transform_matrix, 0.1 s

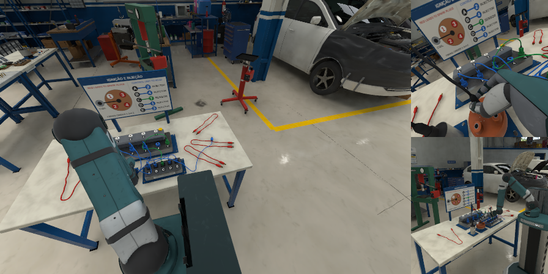R 291 -467 933, 79 -37 -49, -50 -85 -18, 4, tips 17 33 124, 17 58 125, 7 46 62. Base. Head -103 45. Camera -78 93 1628, -16 -69 -71, -98 22 0
matrix: 0.350 -0.502 0.791 0.291 -0.389 -0.846 -0.365 -0.467 0.852 -0.180 -0.492 0.933; gripper: 0.004; thumb: 0.017 0.033 0.124; index: 0.017 0.058 0.125; middle: 0.007 0.046 0.062
base: 0.000 0.000 0.000
head: -1.793 0.788

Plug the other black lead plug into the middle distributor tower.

matrix: 0.350 -0.504 0.790 0.291 -0.389 -0.845 -0.367 -0.467 0.852 -0.179 -0.492 0.927; gripper: 0.000; thumb: 0.018 0.048 0.119; index: 0.018 0.043 0.120
